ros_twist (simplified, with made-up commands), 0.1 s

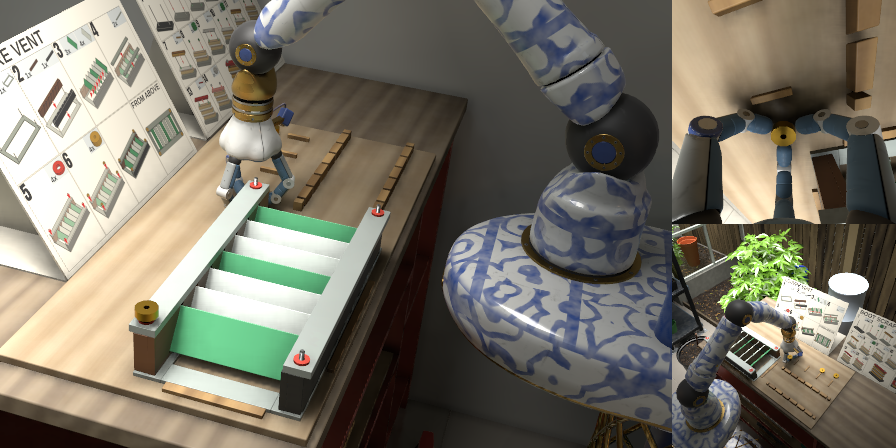R 554 -48 15, 1 0 -100, -71 71 -1, 29, tips 0 -23 132, 20 11 132, -19 11 132. Camera 147 1092 707, 19 -84 -51, -96 -28 9

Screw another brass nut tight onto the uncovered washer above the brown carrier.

twist: {linear: {x: 0.001, y: 0.001, z: -0.003}, angular: {x: 0.00, y: 0.00, z: 0.00}}
gripper: {position: 0.029}
thumb: {thumb_x: 0.000, thumb_y: 0.000, thumb_z: 0.000}
index: {index_x: 0.000, index_y: 0.000, index_z: 0.000}
middle: {middle_x: 0.000, middle_y: 0.000, middle_z: 0.000}
